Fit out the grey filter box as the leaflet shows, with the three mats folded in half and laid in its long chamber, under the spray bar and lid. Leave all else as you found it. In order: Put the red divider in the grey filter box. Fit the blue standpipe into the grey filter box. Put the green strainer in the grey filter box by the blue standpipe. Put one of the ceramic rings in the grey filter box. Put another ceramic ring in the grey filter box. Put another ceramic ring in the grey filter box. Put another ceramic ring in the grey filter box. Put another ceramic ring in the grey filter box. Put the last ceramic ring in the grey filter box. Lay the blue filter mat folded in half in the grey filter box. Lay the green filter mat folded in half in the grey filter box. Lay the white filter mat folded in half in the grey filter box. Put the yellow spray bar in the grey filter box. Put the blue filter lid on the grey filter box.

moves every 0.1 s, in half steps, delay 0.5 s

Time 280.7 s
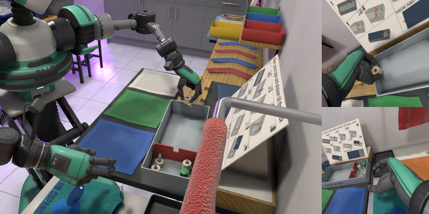C534 R467621366544561566583500445051t515514625i524579626m506579625r490540566l479539560e351558361 L531636462496600501401496513019t514471624i523438625m506436625r490457556l478458551e487588547

L459498406498524500500e515496425
L459498406498524500500e511496425
L457500405500524500500
L459502406500524500500
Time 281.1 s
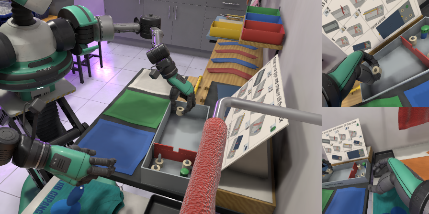C534 R467621366544561566583500445051t515514625i524579626m506579625r490540566l479539560e351558361 L523636442497600501404496529019t514471624i523438625m506436625r490457556l478458551e493589534

L464516416498520500500
L472532433498516500500
L484542456
L492540477498504500500
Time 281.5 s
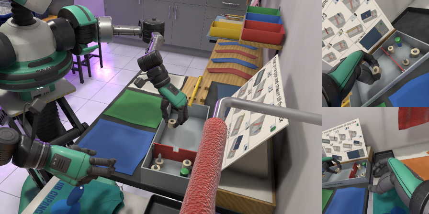C534 R467621366544561566583500445051t515514625i524579626m506579625r490540566l479539560e350558361 L513636420497600502412496547019t514471624i523438625m506436625r490457556l478458551e496589514

L499526492
hold
L500500500
hold
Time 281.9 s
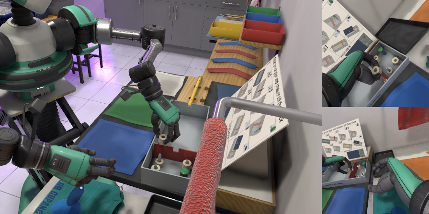C534 R467621366544561566583500445051t515514625i524579626m506579625r490540566l479539560e350558361 L507640404497600503419496558019t514471624i523438625m506436625r490457556l478458551e496592502

hold
L500504500
L502508500e500496498
L502512500
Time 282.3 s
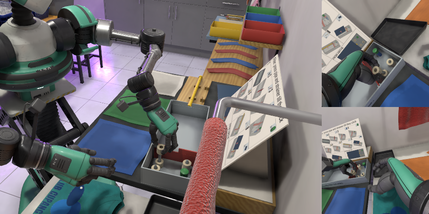C534 R467621366544561566583500445051t515514625i524579626m506579625r490540566l479539560e350558361 L506645402497600502419496559019t514471624i523438625m506436625r490457556l478458551e496593501

L500510500
L498512500
L500512500
L500512500t502485496m500508497
L500512502
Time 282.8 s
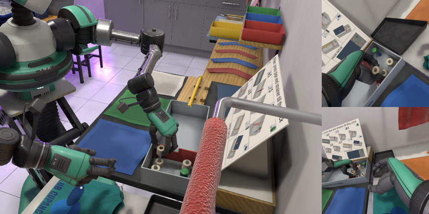C534 R467621366544561566583500445051t515514625i524579626m506579625r490540566l479539560e350558361 L507646401497600502419496559019t514471624i523438625m506436625r490457556l478458551e496593501

L502510502
L502506500
hold
L500498500
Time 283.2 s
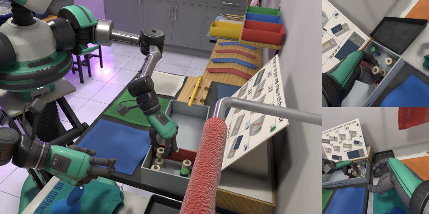C534 R467621366544561566583500445051t515514625i524579626m506579625r490540566l479539560e350558361 L506649401497600502419496559019t514471624i523438625m506436625r490457556l478458551e496594500

hold
hold
hold
hold
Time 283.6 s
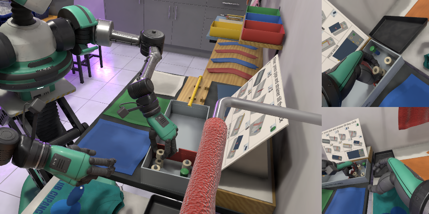C534 R466621366544561566583500445051t515514625i524579626m506579625r490540566l479539560e350558361 L506650401497600502419496559019t515471624i523438625m506436625r490457556l478458551e495595501

hold
L502500500t501490497i500505498m500505498
L504500500t500498500i500501500m500501500
Lt500501500i500499500m500499500
L502498500t500501500i499498500m500498500
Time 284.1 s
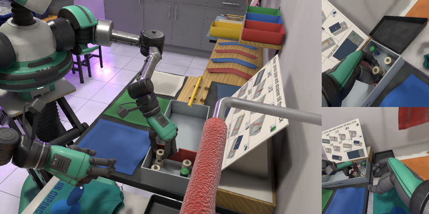C534 R467621366544561566583500445051t515514625i524579626m506579625r490540566l479539560e350558361 L506650401497600502419496559019t515471624i523438625m506436625r490457556l478458551e495595500

L500496500t500501500i500497500m500498500
L500490500t500502500i500497500m500497500
L500478500
L500468500t500501500i500497500r500501502l500501502
L498476500r500503504l500501503
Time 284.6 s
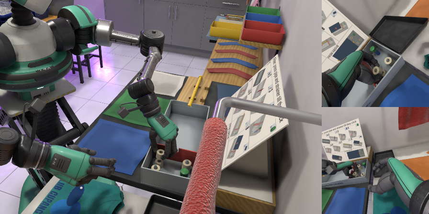C534 R467621366544561566583500445051t515514625i524579626m506579625r490540566l479539560e350558361 L507650401497600502419496559021t515473625i524437625m506435625r490457556l478458551e495595500

L498490500r500502506l501502506
Ll500501504
Ll500500502
L500498500t500502500i500497500m501497500r500500502l500500502
